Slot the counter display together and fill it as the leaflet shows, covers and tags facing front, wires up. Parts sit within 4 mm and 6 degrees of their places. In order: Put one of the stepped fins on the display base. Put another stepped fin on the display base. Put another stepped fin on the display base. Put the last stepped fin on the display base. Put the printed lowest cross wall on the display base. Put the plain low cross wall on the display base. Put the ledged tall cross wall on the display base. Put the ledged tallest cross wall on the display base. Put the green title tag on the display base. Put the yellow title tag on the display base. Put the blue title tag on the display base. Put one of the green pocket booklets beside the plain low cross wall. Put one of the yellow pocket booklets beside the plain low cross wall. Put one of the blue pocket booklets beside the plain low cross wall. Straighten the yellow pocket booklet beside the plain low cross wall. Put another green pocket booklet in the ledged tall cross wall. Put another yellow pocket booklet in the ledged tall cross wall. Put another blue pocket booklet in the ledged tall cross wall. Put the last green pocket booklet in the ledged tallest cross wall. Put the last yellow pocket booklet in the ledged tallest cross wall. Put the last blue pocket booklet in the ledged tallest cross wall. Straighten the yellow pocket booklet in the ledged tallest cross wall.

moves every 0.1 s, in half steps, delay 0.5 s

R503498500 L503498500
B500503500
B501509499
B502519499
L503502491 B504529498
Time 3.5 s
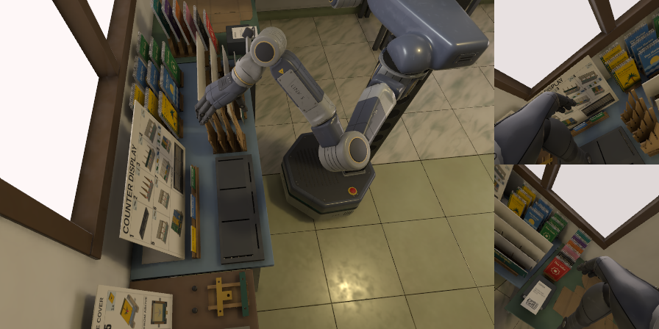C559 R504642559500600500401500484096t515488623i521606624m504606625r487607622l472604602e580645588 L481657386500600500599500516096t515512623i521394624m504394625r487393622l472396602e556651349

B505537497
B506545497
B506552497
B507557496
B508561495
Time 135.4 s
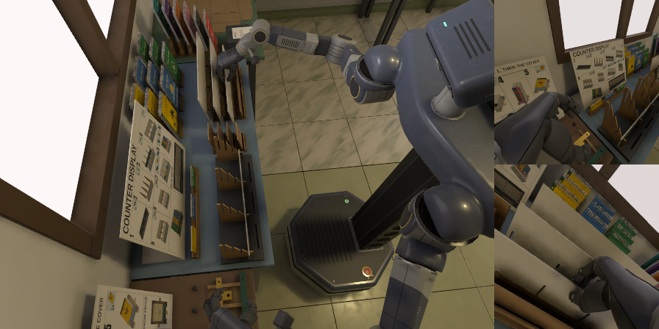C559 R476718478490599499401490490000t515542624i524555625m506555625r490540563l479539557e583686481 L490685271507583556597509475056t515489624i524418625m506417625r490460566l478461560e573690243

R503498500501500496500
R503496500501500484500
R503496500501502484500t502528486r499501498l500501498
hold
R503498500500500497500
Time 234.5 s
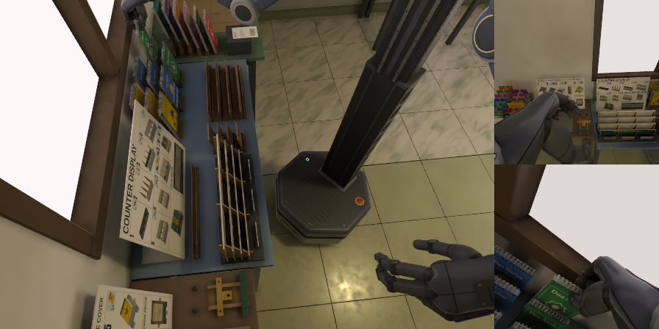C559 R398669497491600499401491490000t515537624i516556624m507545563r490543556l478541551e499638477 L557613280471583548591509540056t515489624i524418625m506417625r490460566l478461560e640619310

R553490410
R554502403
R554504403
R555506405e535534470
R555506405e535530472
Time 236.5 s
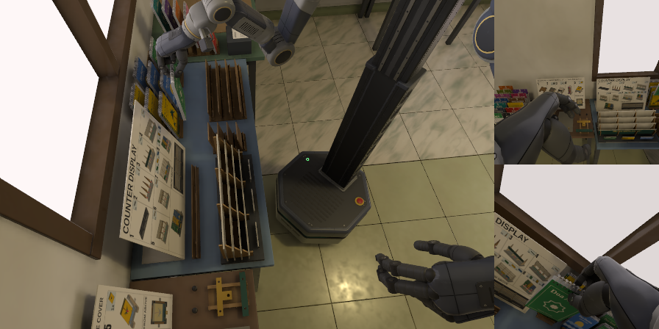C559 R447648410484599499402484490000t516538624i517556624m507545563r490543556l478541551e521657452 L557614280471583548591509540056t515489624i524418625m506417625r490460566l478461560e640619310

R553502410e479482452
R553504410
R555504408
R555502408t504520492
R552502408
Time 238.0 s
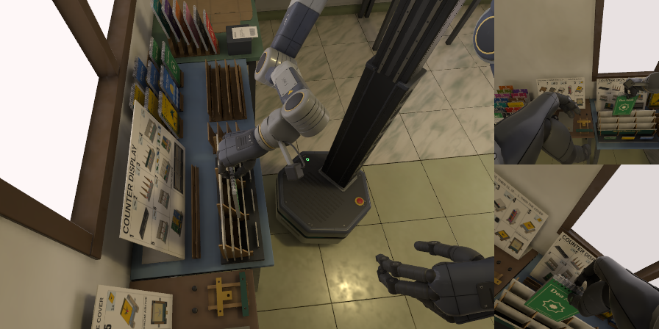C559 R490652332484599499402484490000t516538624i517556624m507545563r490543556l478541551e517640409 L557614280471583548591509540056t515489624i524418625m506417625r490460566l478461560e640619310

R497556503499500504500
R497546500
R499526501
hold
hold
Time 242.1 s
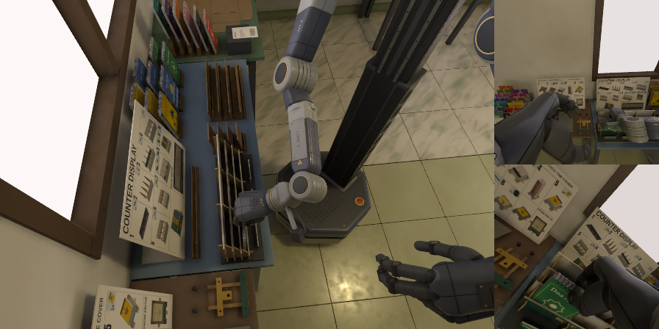C559 R495698321481598500402481493000t517538624i517557624m507545563r490543556l478541551e529641402 L557614280471583548591509540056t515489624i524418625m506417625r490460566l478461560e640619310

R496496507500494500500
R497504506
R499508504
hold
hold
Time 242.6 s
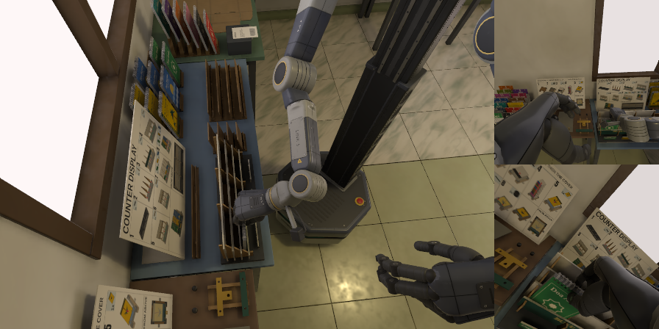C559 R495697321481598500402481492000t517538624i517557625m507545563r490543556l478541551e529641402 L557614280471583548591509540056t515489624i524418625m506417625r490460566l478461560e640619310

hold
hold
Rt501510496i500492497
Rt500499500i500499500
Rt500498500i500501500
Rt500498500i500503500
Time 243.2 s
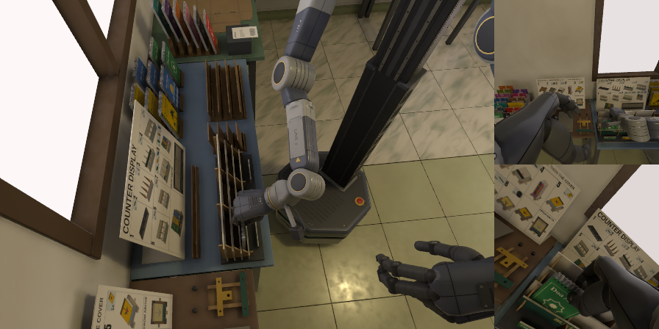C559 R494698322481598500402481490000t518538624i517557625m507545563r490543556l478541551e528642404 L557614280471583548591509540056t515489624i524418625m506417625r490460566l478461560e640619310

Rt500497500i500504500
Rt499494500i499505500m500500502r500499502l500499501
Rm500500506r501497503l501497503
Rt498496500m499498507r500498506l501498505
R500484503r500499504
R500458503i499501500m500499504l500500502e486494500
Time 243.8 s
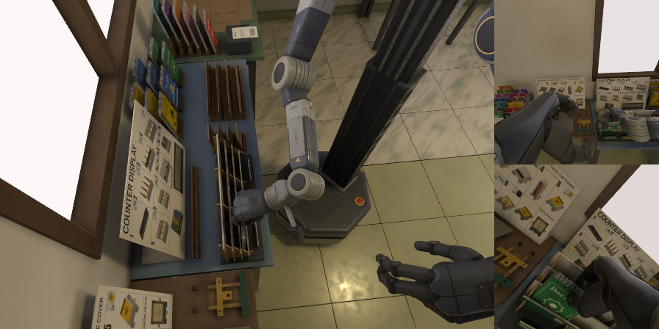C559 R494698322481598500402481490001t518535624i517559625m507545563r490543556l478541551e528642404 L557614280471583548591509540056t515489624i524418625m506417625r490460566l478461560e640619310

R497432509m500500502r500500502l500500502
R492414517m500500502r500500502
R478422540500500503500m500500502r500500502
R459448569m500501502r500500502l501500502
R447472587499500504500r500500502
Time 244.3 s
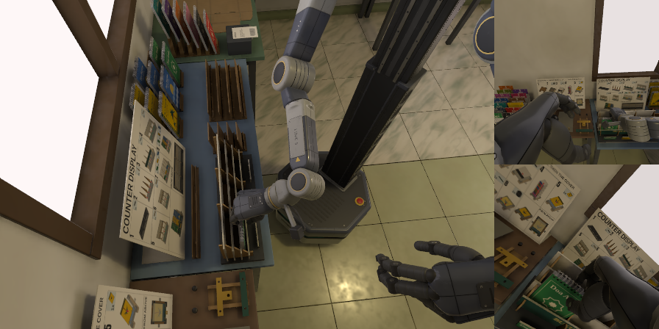C559 R494697322481598500402481490009t516529624i516564625m506543570r490540561l479539556e528642404 L557614280471583548591509540056t515489624i524418625m506417625r490460566l478461560e640619310

R443484595500500506500r500500502
R444488596500500506500
R444488596
R444488596499500504500
R444488593500500506500e517524569
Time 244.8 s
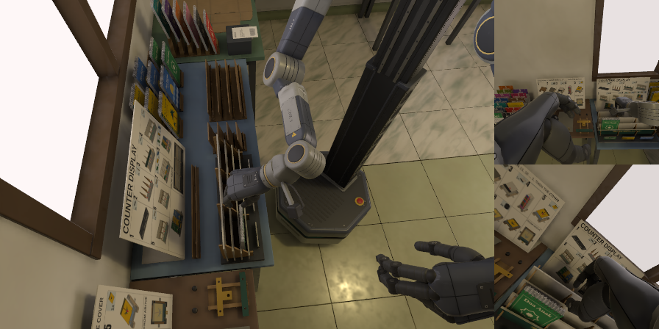C559 R489679330480598499403480490010t515529624i515565625m507543573r490540564l479539558e522646412 L557614280471583548591509540056t515489624i524418625m506417625r490460566l478461560e640619310

R444490593500502506500e521520562
R443488595
R444488596500500503500
R444490596500500506500
R445490595500500506500
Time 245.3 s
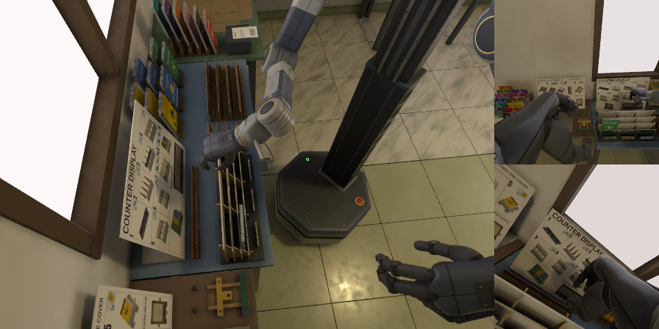C559 R473675355476597498404476489010t515529624i515565625m506543574r490540566l479539559e523656434 L557613280471583548591509540056t515489624i524418625m506417625r490460566l478461560e640619310

R445488595499500504500
R444488596499500504500
R443488595500500506500
R444488593500502506500
R443490592499502504500
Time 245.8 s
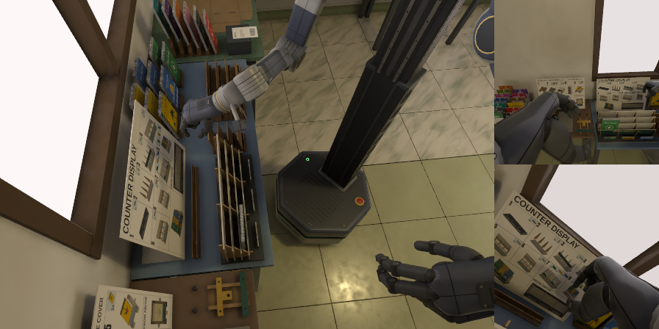C559 R458672380472596498405472490010t515529624i515565625m506543574r490540566l479539559e532661449 L557613280471583548591509540056t515489624i524418625m506417625r490460566l478461560e640619310

R435492588499500504500
R425496578499500504500
R415500565499500504500e449490515
R406504554500500506500e438484518
R406512543500500506500e437482514
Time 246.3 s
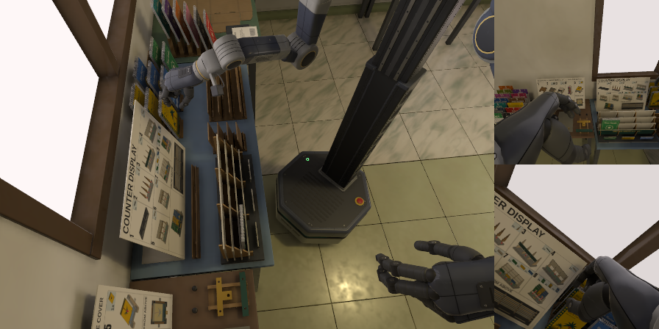C559 R442669406468595498406468490010t515529624i515565625m506543574r490540566l479539559e540662453 L557613280471583548591509540056t515489624i524418625m506417625r490460566l478461560e640619310

R413522530499500504500e441480510
R430530518e455482507
R456538508499500504500e473488502
R479532502
R494516500
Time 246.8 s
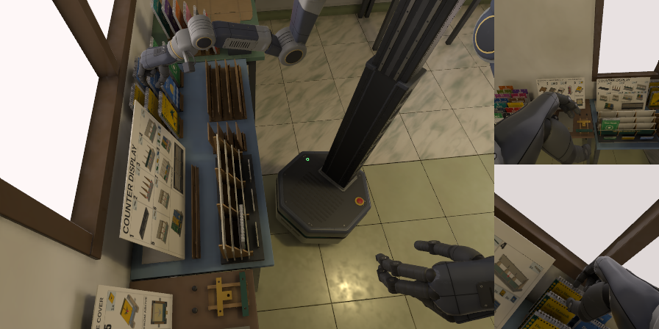C559 R420669425465594497407465490010t515529624i515565625m506543574r490540566l479539559e530660456 L557613280471583548591509540056t515489624i524418625m506417625r490460566l478461560e640619310

R501502499500500500500
R504500498
hold
hold
hold
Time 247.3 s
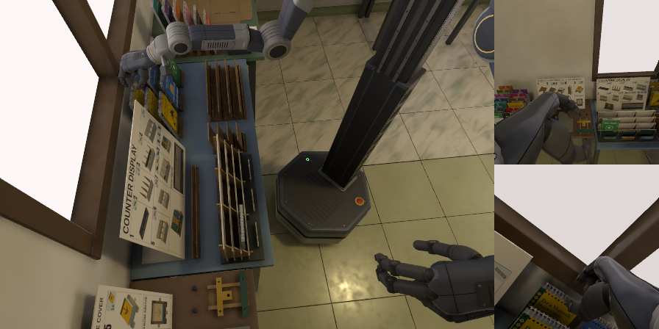C559 R403677430462593496408462490010t515529624i515565625m506543574r490540566l479539559e520656458 L557613280471583548591509540056t515489624i524418625m506417625r490460566l478461560e640619310

R503500500
hold
hold
hold
R497512503
R493528502499502499500
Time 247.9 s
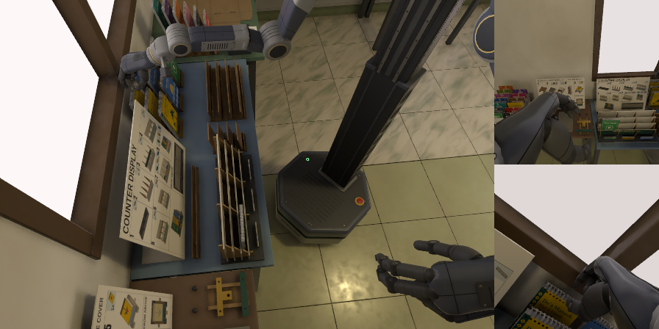C559 R403677429462593496408462490010t515529624i515565625m506543574r490540566l479539559e520656458 L557613280471583548591509540056t515489624i524418625m506417625r490460566l478461560e640619310

R490534502
R490532502
R496530502
R503528503
R506518503
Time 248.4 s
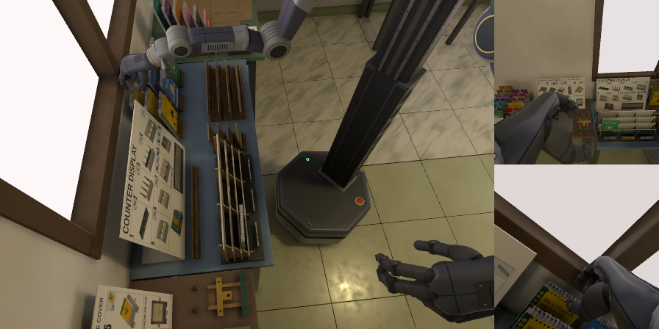C559 R403679429463593496408462491010t515529624i515565625m506543574r490540566l479539559e520657458 L557613280471583548591509540056t515489624i524418625m506417625r490460566l478461560e640619310

hold
hold
hold
Rt500504500i500497500
hold
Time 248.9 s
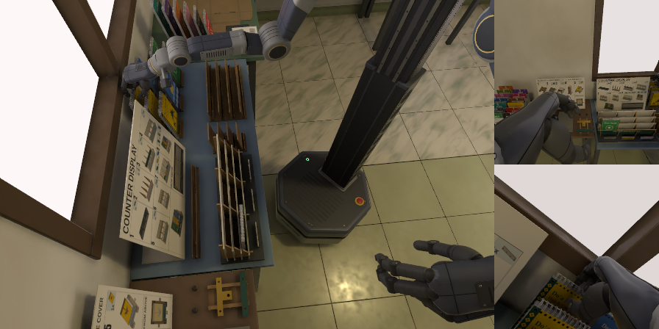C559 R402688429463593496408463491010t515529624i515565625m506543574r490540566l479539559e519656457 L557613280471583548591509540056t515489624i524418625m506417625r490460566l478461560e640619310

hold
Rt499503500i500497500
Rt499503500
Rt500503500i501497500
Rt500504500i500501500
Rt501506498i501494498r500500499
Rt501513495i502486495m500500497r500500497l500500498
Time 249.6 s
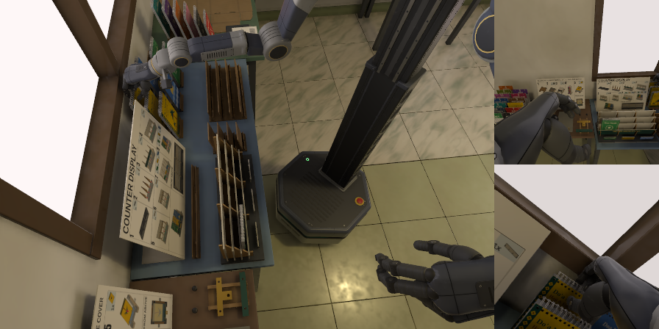C559 R402688429463593496408463491005t515533624i515562625m506543574r490540566l479539559e520657457 L557613280471583548591509540056t515489624i524418625m506417625r490460566l478461560e640619310

Rt502518492i503479492
Rt502518493i503481493m500500497r500500497l501500497
Rt502518493m500500497r500500497
Ri503483493m500500497l501501497
Rm500500497r500500497
hold
R501498501501500493500m500500497r500501497l500500498
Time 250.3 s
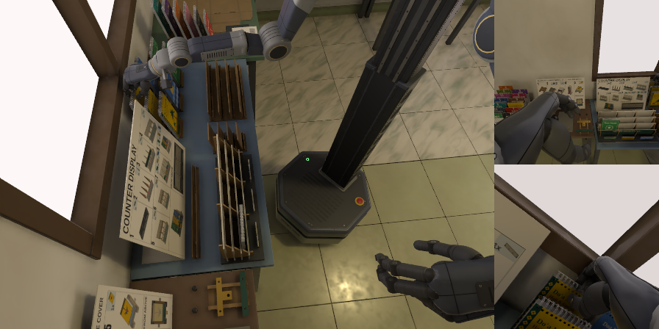C559 R402688429463593496407463491000t515536623i516559624m507544572r490540564l479539558e520657457 L557613280471583548591509540056t515489624i524418625m506417625r490460566l478461560e640619310

R506496503502500477500
R509494503504498467500
R509494503503498465500t502519493m500500497r500501498l500501499
R509480503504500470500
R504456501502500480500
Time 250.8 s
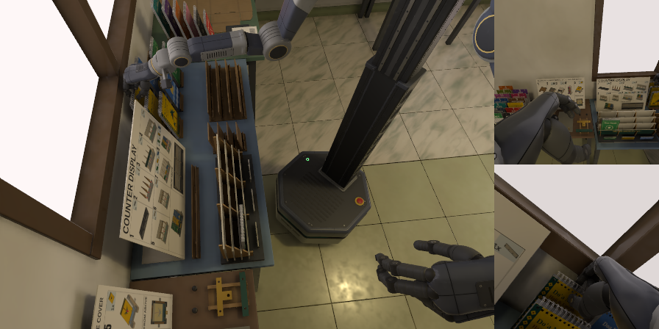C559 R402688429464593496407464491000t515536623i516558624m507544567r490540559l479540554e520657457 L557613280471583548591509540056t515489624i524418625m506417625r490460566l478461560e640619310

R501426501m500501499r499501499l500501499
R504404501499500501500
R506392503499500507500e478484509
R506388503499500507500
R511392503499500507500
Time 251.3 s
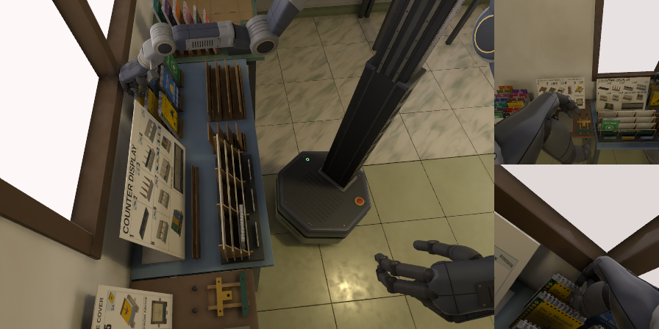C559 R405686430491600499401491490000t515537623i516556624m507544563r490542557l479541552e510651457 L557613280471583548591509540056t515489624i524418625m506417625r490460566l478461560e640619310

R521398501499500507500
R548420499500500506500
R581458497
R602488489
R607502478500500500500
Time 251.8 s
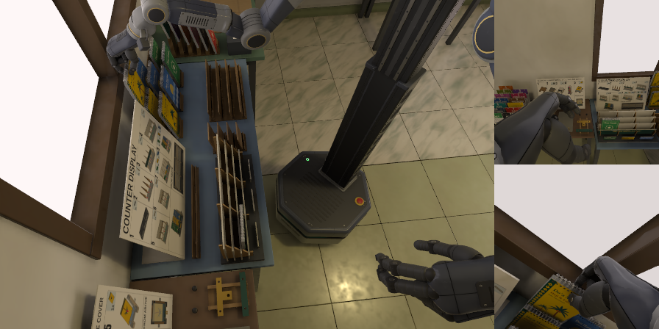C559 R405659430488599499401488490000t515537623i516556624m507545563r490542556l478542551e503647459 L557613280471583548591509540056t515489624i524418625m506417625r490460566l478461560e640619310

R602506462e552532492
R591508446e542524488
R582510432e529516481
R573510421
R569508416
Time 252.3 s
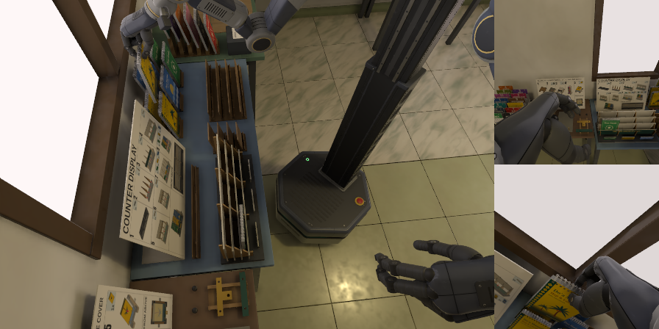C559 R424645428484599498402484490000t515537623i516556624m507545563r490542556l478542551e507650458 L557613280471583548591509540056t515489624i524418625m506417625r490460566l478461560e640619310

R567508415
R568508418
R568506418
R566506417
R566506417t503519492i502485494r500501500e482490464
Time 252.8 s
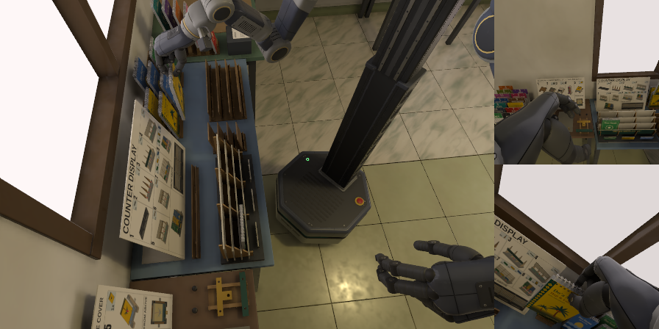C559 R447647410484599499402484490000t515537623i516556624m507545563r490542556l478542551e518656454 L557614280471583548591509540056t515489624i524418625m506417625r490460566l478461560e640619310

R566508417e481486459
R565506418e483484451
R568506418e487482444
R568506418e492480439
R563510419e497480439
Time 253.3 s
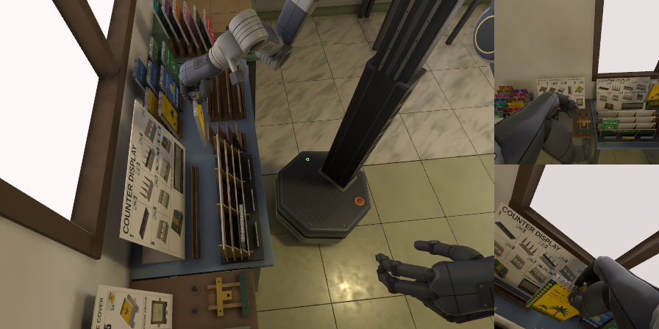C559 R465649386484599499402484490000t515537623i516556624m507545563r490542556l478542551e519656445 L557613280471583548591509540056t515489624i524418625m506417625r490460566l478461560e640619310

R559516424e504482443
R547530440499498501500e511492463
R526550464499498504500e515506493
R508564486499500504500
R500564497
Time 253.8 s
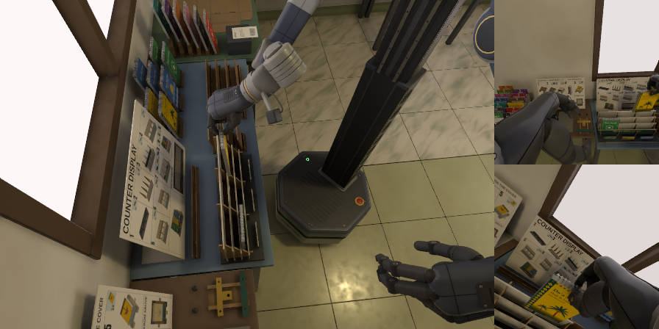C559 R483652363484599499402484490000t515538623i516557624m507545563r490543556l478542551e515652432 L557614280471583548591509540056t515489624i524418625m506417625r490460566l478461560e640619310

R497560500499500504500
R496554502
R499536501
R500514503
R500502503
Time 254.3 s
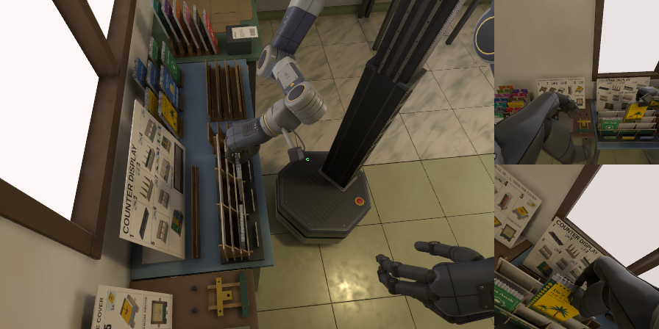C559 R492664350481598499402481490000t515538623i516557624m507545563r490543556l478542551e519651425 L557614280471583548591509540056t515489624i524418625m506417625r490460566l478461560e640619310

hold
hold
hold
hold
R500496506
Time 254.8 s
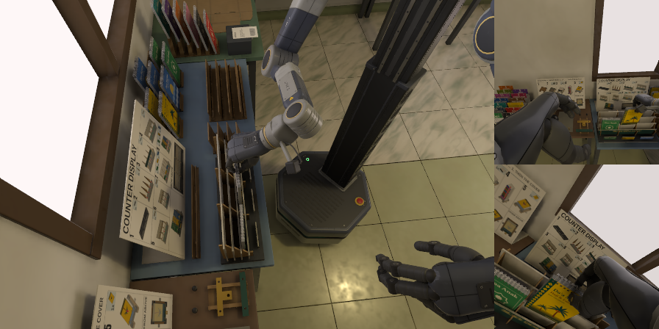C559 R491674350479598499403479490000t515538623i516557624m507545563r490543556l478542551e522654429 L557614280471583548591509540056t515489624i524418625m506417625r490460566l478461560e640619310

hold
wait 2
R503504503500502500500
R506512503499506499500
R504516501
R500520503
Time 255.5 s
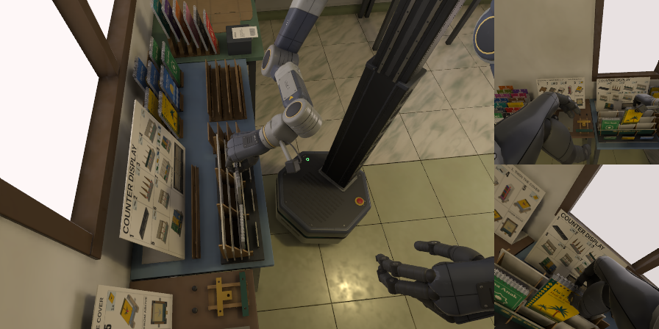C559 R491674350480598498403479490000t515538623i516557624m507545563r490543556l478542551e522654429 L557614280471583548591509540056t515489624i524418625m506417625r490460566l478461560e640619310

R494530503
R492540503
R494550503
R500558503
R504558504
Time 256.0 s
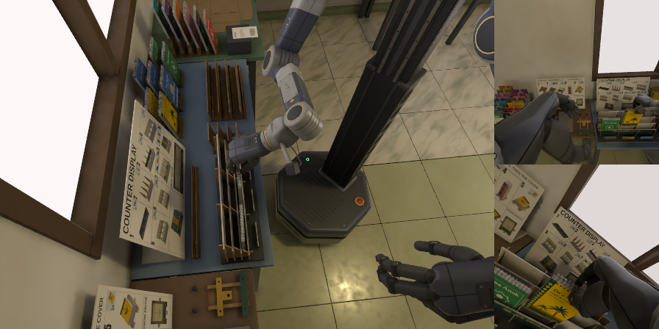C559 R492677350480598499402480493000t515538623i516557624m507545563r490543556l478542551e523654429 L557614280471583548591509540056t515489624i524418625m506417625r490460566l478461560e640619310

R504552504
R503538503e497498500
R500520503
R499506504
hold
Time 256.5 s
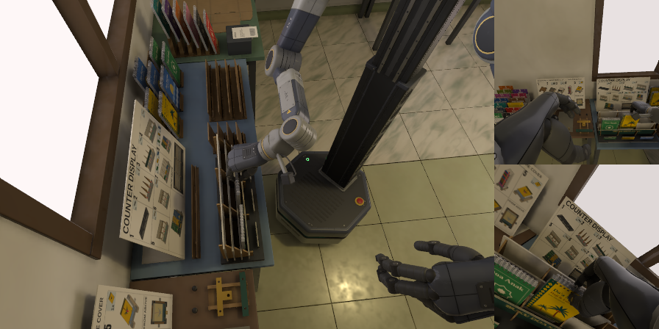C559 R490689350480598499402480493000t515538623i516557624m507545563r490543556l478542551e525656431 L557614280471583548591509540056t515489624i524418625m506417625r490460566l478461560e640619310

hold
R501494501
R503488503
R504490504
R504496504
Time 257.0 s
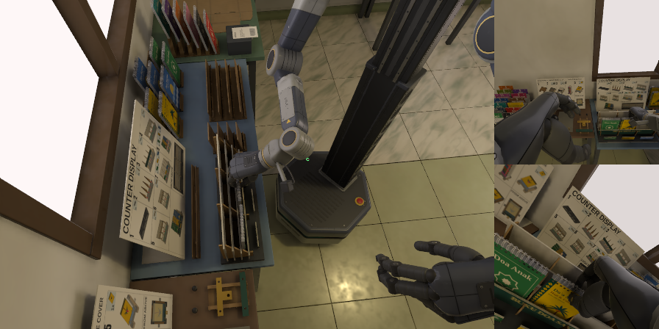C559 R491698350480598499402480493000t515538623i516557624m507545563r490543556l478542551e526657433 L557614280471583548591509540056t515489624i524418625m506417625r490460566l478461560e640619310

R504504504
R503508503
hold
hold
hold
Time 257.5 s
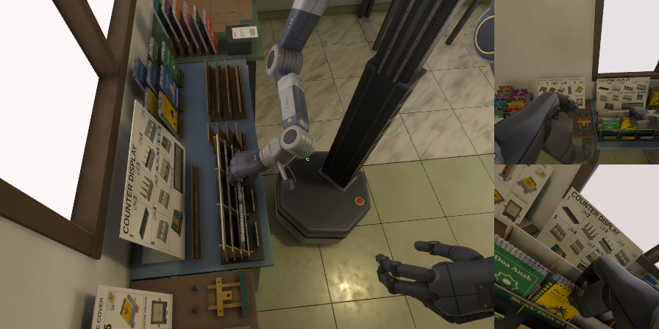C559 R491697350480598499402480493000t515538623i516557624m507545563r490543556l478542551e526657433 L557614280471583548591509540056t515489624i524418625m506417625r490460566l478461560e640619310

R500500503t502510497i501492498
Rt500501500i500499500
Rt500498500i500501500
Rt500497500i500502500
Rt500497500i500503500
hold
Rt500496500m500500502r500499502l500499501
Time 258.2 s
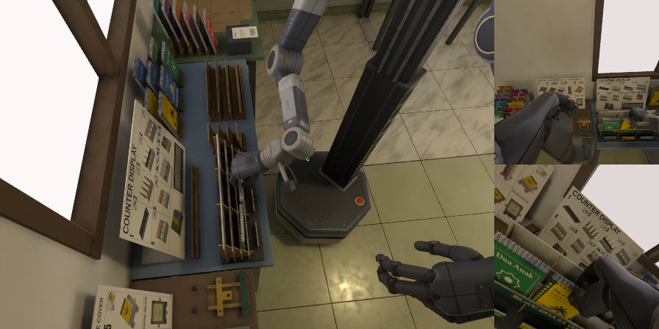C559 R492698350480598498402480493000t515538623i516557624m507545563r490543556l478542551e526657433 L557613280471583548591509540056t515489624i524418625m506417625r490460566l478461560e640619310

Rt500496500i499502500m500497504r500500504l501497503
R499484504i499503501m500500505r500499504l501498505
R499460504t500498501m500500504r500497504
R496434507m499502505r500498504l500500502
R490414516500500503500m499500506r500499505l500501503
